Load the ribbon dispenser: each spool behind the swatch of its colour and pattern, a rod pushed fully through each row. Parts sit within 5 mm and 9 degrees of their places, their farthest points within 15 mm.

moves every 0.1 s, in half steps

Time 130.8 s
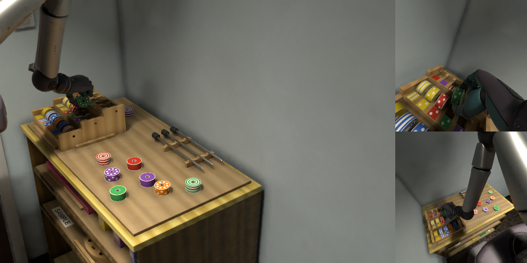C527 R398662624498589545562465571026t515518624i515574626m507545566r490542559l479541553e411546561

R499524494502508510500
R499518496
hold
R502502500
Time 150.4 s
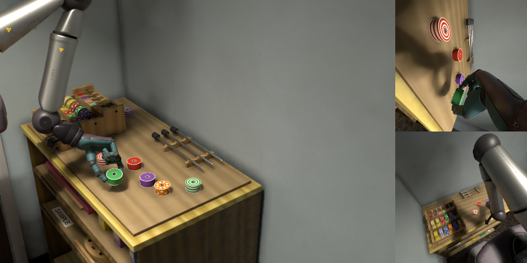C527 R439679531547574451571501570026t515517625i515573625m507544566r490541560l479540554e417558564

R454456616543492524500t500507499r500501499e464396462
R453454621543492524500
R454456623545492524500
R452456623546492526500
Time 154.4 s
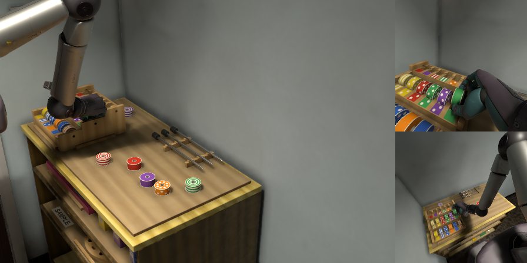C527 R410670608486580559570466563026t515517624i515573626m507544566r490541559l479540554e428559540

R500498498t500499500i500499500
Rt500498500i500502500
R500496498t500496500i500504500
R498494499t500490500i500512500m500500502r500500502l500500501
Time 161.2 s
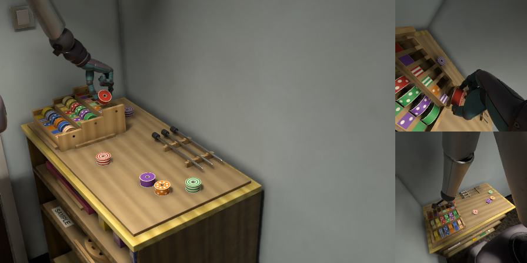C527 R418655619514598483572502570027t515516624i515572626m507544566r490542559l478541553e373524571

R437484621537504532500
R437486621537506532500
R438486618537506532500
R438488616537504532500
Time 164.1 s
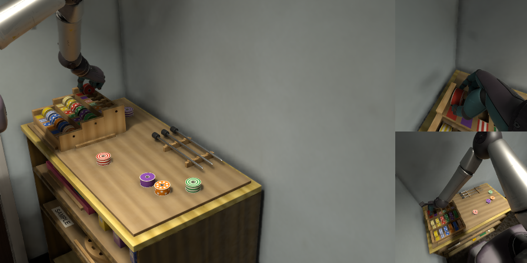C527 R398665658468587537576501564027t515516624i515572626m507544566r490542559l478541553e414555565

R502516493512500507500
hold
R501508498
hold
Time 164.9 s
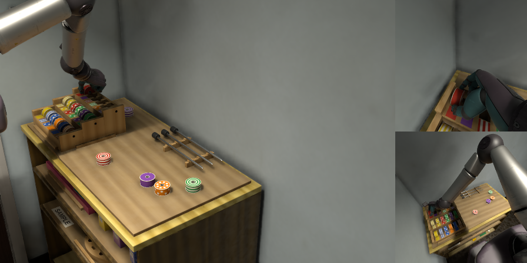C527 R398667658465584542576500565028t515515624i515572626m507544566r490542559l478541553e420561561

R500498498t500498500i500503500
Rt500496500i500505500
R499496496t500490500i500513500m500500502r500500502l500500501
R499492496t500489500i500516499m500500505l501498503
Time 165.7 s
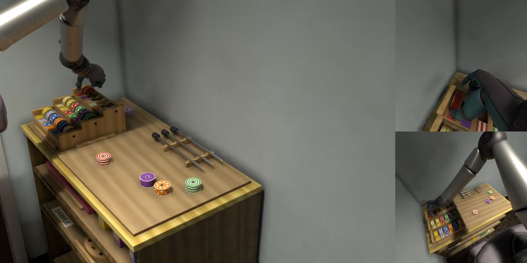C527 R398661658465584542576500564044t515506624i515587626m507544573r490542562l479539557e418556560

R507436480495500497500i500499500m500500501r500500502
R519452460490500492500r500500502l500500502
R533472432482498486500
R547486408475498481500r500499501
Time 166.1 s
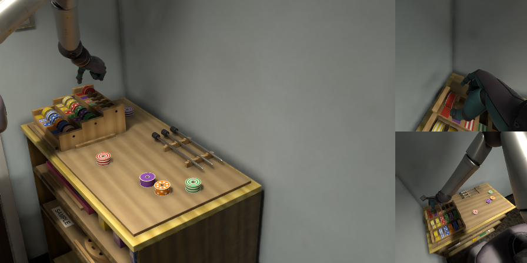C527 R400654653468587538576500565043t515507624i515586626m507544574r490542564l479539559e412544558

R557498389470498477500r500499501
R563506379467498473500r500499501
R564510375466498471500r500499501
R565514373466498471500e453452493
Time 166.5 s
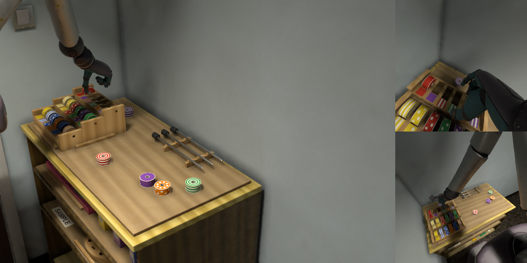C527 R412656632482596520575501566043t515507624i515586626m507544574r490540566l479539560e403532555

R565518373466498471500
R567520372465498474500
R565522373465498474500
R565522373464498472500
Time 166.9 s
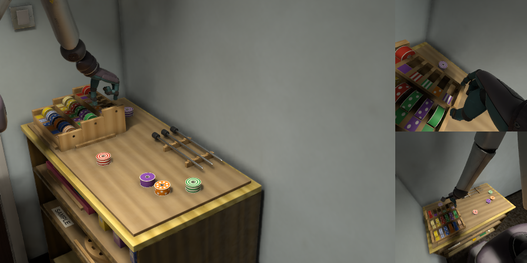C527 R421659614495600503575502566043t515507624i515586626m507544574r490540566l479539560e397527555

R565526373466498471500
R564526373466498471500
R564528373464498472500e507512511
R564528373464498472500e514520513
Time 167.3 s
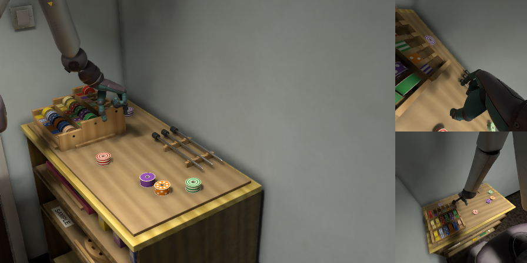C527 R434664590512598482574503567043t515507624i515586626m507544574r490540566l479539560e396527557

R564530373464498472500
R564532373464498472500
R565532373464498472500
R564532373464498472500
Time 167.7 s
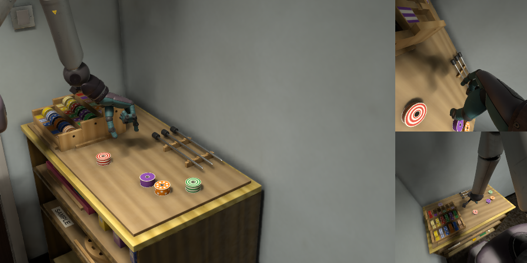C527 R445669570527589464574504567043t515507624i515586626m507544574r490540566l479539560e400532559

R564534373464496472500
R562536376464496470500
R561540378464496470500e554584526
R559542387464498470500e552594528
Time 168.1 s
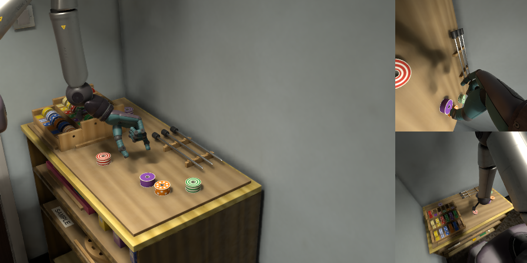C527 R456674550541575448574506567043t515507624i515586626m507544574r490540566l479539560e407542563

R547544406467498473500
R534544430471498476500
R519540458479498481500
R505534478484498485500
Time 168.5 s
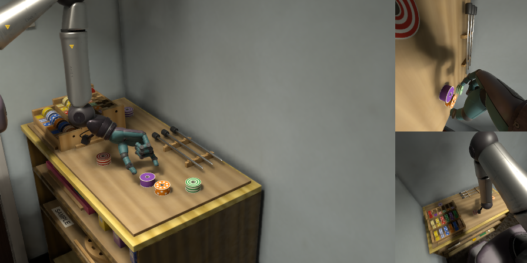C527 R461680539549562439574507567043t515507624i515586626m507544574r490540566l479539560e413557568

R500524492
R500512498495500495500
hold
hold
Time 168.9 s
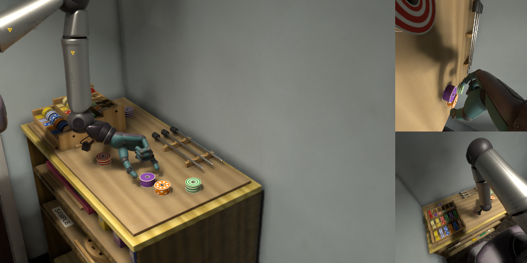C527 R462683538552557437574507567043t515507624i515586626m507544574r490540566l479539560e414563571

hold
hold
R498520499t500504500i500496500
R498536499
R498542499t500504500i500496500
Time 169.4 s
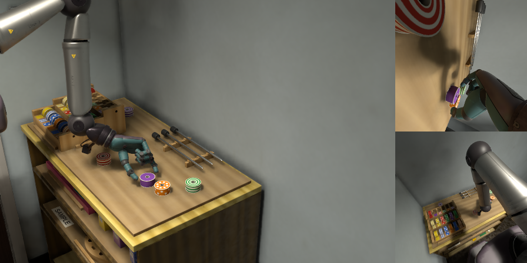C527 R462685538552557437574507567039t515510624i515583626m507544574r490540566l479539560e414565571

R500534500t500504500i500495500
Rt500504500i500495500
Ri500495500
R500502498t500503500i500495500
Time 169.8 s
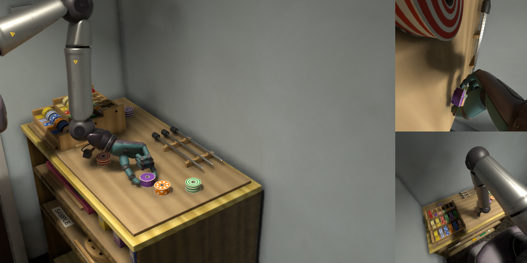C527 R462689538552557437574507567031t515514624i515577626m507544574r490540566l479539560e415570572

Rt500504500i500495500
Rt500504500i500494500
Rt500504500i500494500
Ri500496499
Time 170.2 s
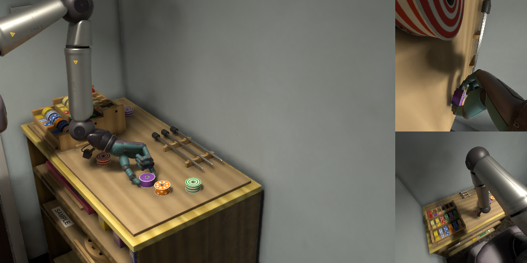C527 R462689538552557437574507567027t515516625i515573626m507544574r490540566l479539560e415570572

R498498499t500506499i501494498m500500497r500500497l501501498
R498486499i501495499
R500470498t500508499i501493499m500500497r500500497l501500497
R500446500m500500497r500500497l500500498
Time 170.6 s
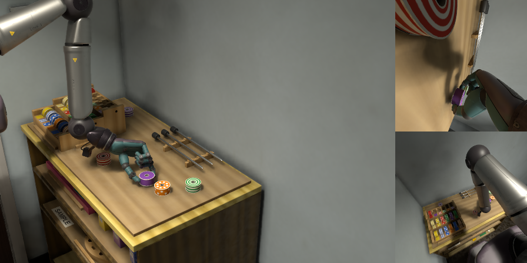C527 R462687538552557437574507567026t515517624i515573625m507544571r490540563l479539557e415568572

R498428500m500500497r500500497l500500498
R492422510503500503500
R485426524508500506500m500500497r500501498l500501498
R474436552513500511500e458404481
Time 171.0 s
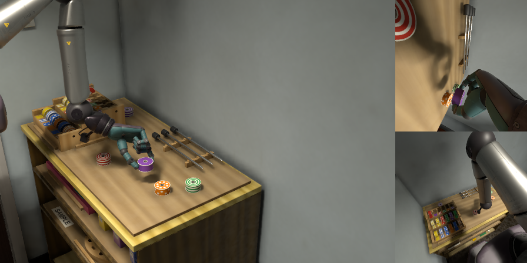C527 R461675540551560438574507567026t515517624i515573625m507544567r490540560l479540554e411556570

R461442576521502518500
R450446597526502522500t501507499r499501499l500501499
R441448611531502525500
R437452621533502527500
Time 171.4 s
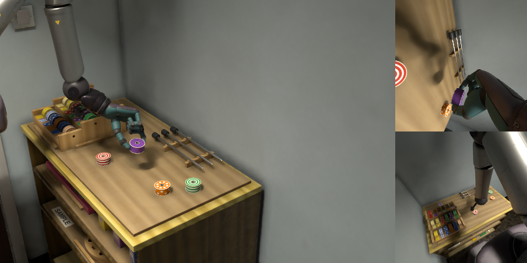C527 R454668554544571445574506567026t515517624i515573625m507544566r490541559l478541553e402540567

R434454623534502529500
R434456625536502530500
R434458625536502530500
R434460625536502530500e456452474
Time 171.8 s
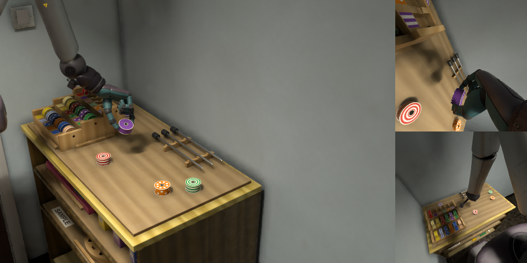C527 R443662574531586460574505567026t515517624i515573625m507544566r490541559l478541553e392529563

R436462625536502530500e462462479
R434464625536502530500e469470483
R436464625536502528500e474478488
R436466623534502529500e481484490
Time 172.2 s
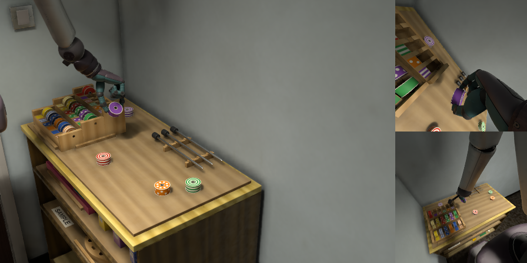C527 R431656598514597480574504567026t515517624i515573625m507544566r490541559l478541553e386523560

R436466625536502528500
R434468625536502530500
R434470625536502530500
R434472623536502530500
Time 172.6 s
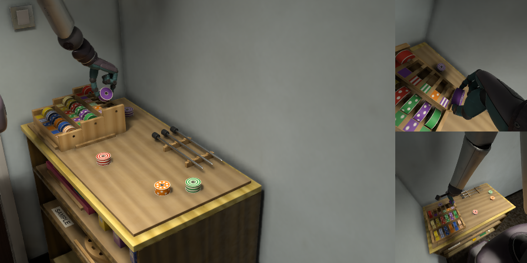C527 R421652616500600497574503567026t515517624i515573625m507544566r490541559l478541553e385522560

R436476623536502530500
R438480618534502529500
R443482613533504527500
R447488602529502524500
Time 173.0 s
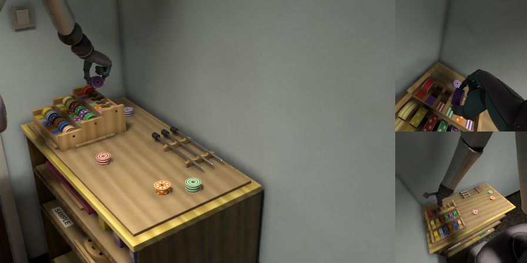C527 R409649639482597517575502566026t515517624i515573625m507544566r490541559l478541553e390525560

R456496587526502520500
R465512566521502518500
R474528546515502513500e573564503
R486544526
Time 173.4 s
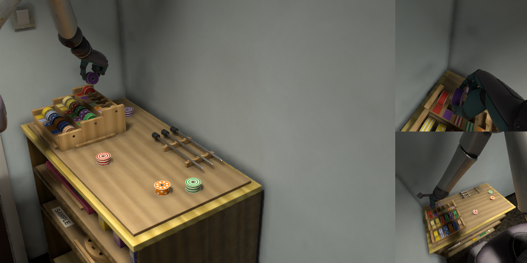C527 R403651650474593527575502566026t515517624i515573625m507544566r490541559l478541553e400533561

R492554510
R496552501
R495544497
R497528497
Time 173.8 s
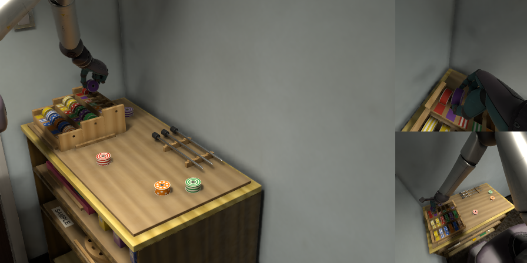C527 R403659651473592528575502566026t515517624i515573625m507544566r490541559l478541553e408542562

R500514498
hold
hold
R501498498
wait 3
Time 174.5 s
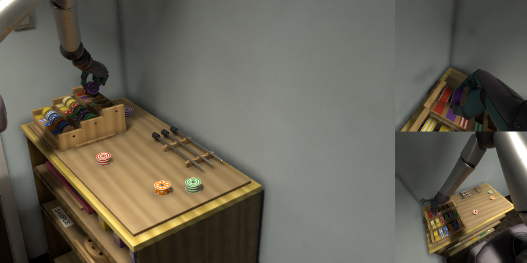C527 R403660651473592528576502566026t515517624i515573625m507544566r490541559l478541553e409544563

R499506496500500498500
R497512497497502497500
R494514499
R492510502500502498500
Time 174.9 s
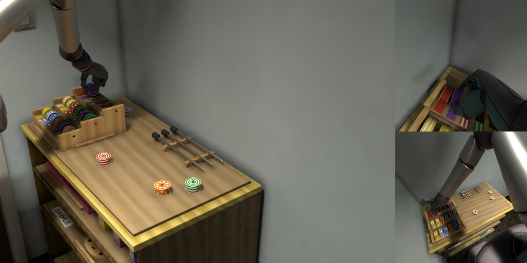C527 R402662651475593527576502565026t515517624i515573625m507544566r490541559l478541553e408545564

R496512499505500503500
R502514493513500509500
R506514490517500512500
R507510488518500514500
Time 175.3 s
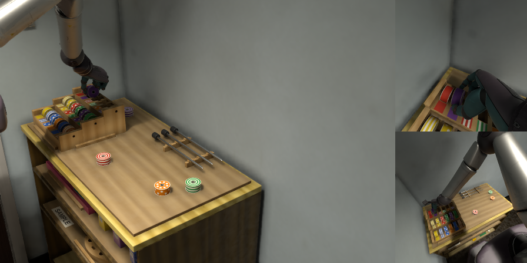C527 R403665651471590533576501565026t515517624i515573625m507544566r490541559l478541553e414550561

R506508490518500514500
R506506490517500512500
R504512493515500511500
R502516493512500507500
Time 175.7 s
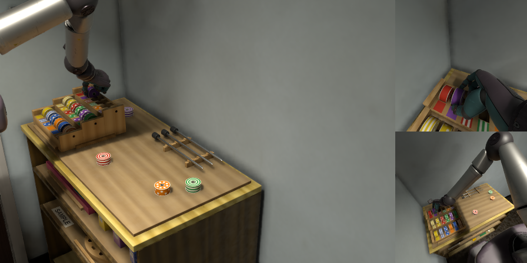C527 R403666650465585540576500565026t515517624i515573625m507544566r490541559l478541553e423560553

R501514496
hold
hold
hold
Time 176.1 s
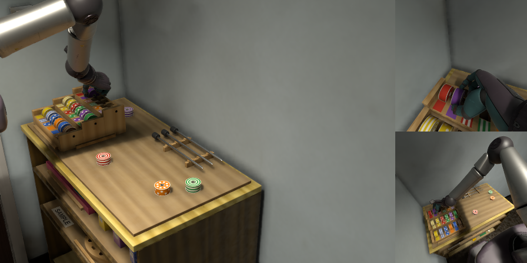C527 R403667650464583542576500565026t516517624i515573625m507544566r490541559l478541553e426564550

hold
Rt500504500i500496500
R500498498t499500500i500501500
R500496498t500498500i500502500
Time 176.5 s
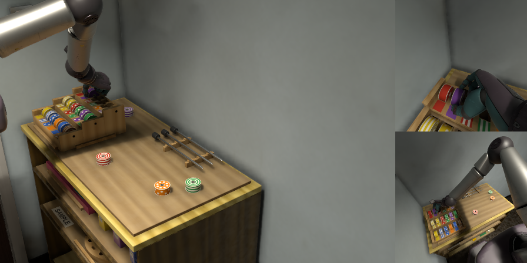C527 R403667650464583542576500565028t516516624i515574626m507544566r490541559l478541553e426564550

Rt500496500i500504500
R500494498t500490500i500512500m500500502r500500502l500499501
R500492498t500492500m500500505r500499504
R500480498m500500506r500499504l501498503
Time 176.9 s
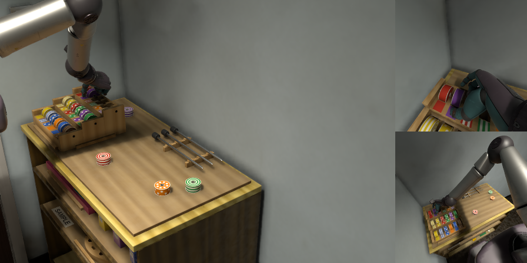C527 R403667650464583542576500565042t516507624i515585626m507543570r490541561l478540554e426564550

R500466498497500497500m500500505r500499505l501499503
R499452496492498492500r500500502l501499503
R500446490486498487500t499500500m500500502r500500502l500499502
R502454473481496482500l500500502
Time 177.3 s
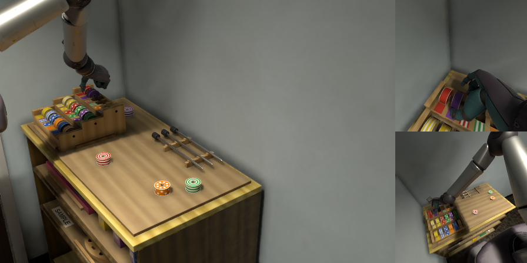C527 R404661650466586539575500566043t515507624i515586625m507543573r490540565l479539558e421554552

R508466451476496477500r500500501
R515478426472494472500r500500501
R520484406468494469500
R525490393465494465500e418416508
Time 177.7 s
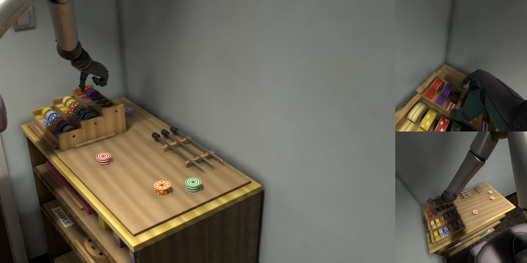C527 R406657637480595523573499568043t515507624i515586625m507543574r490540566l478539559e409538555

R525494385465494465500e419428507
R526498380465494465500e427440506
R526502378465494465500e432450507
R527504376462494464500e440460509
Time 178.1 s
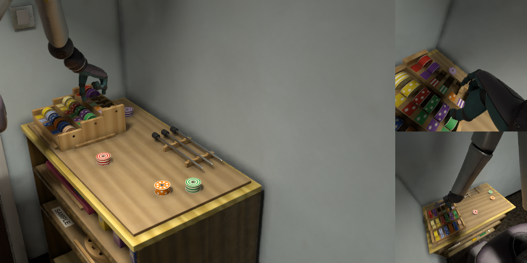C527 R411657618499600504571498571043t515507624i515586625m507543574r490540566l478539559e397527556

R527506374462492464500
R527508376462492464500
R526510378462492464500
R524514381462494464500
